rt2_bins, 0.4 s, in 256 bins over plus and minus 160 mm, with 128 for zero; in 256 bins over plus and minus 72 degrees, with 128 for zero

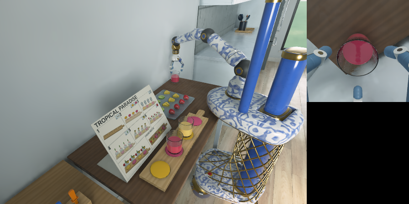R 680 -18 118, 0 -1 -100, 73 68 0, 98, tips 0 -57 147, 49 29 147, -49 28 147. Base. Camera -421 1006 691, 70 -49 -52, -59 -81 -4

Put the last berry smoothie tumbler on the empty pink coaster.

0 128 128 105 128 128 128 78 128 128 128 128 128 128 128 128 128 128 128 128
